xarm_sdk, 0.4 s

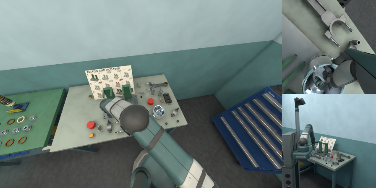R 104 648 87, 38 65 -66, -49 -46 -74, 0, tips 16 46 121, 21 53 125, 6 43 123. Base. Head 40 55. Camera -5 219 842, 44 37 -82, 64 -77 0
arm.set_servo_cartesian([104.4, 647.7, 86.6, -131.7, 8.5, -37.7])
arm.set_gripper_position(0)
arm.move_thumb(16.1, 46.4, 121.3)
arm.move_index(20.7, 52.7, 125.4)
arm.move_middle(5.5, 43.0, 123.4)
base.move(0.0, 0.0, 0.0)
head.move(40.0, 55.1)

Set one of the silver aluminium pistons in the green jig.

arm.set_servo_cartesian([100.9, 643.9, 77.9, -131.0, 9.2, -37.8])
arm.move_thumb(19.4, 68.6, 109.8)
arm.move_index(18.6, 30.6, 114.4)
arm.move_middle(4.7, 36.6, 119.5)
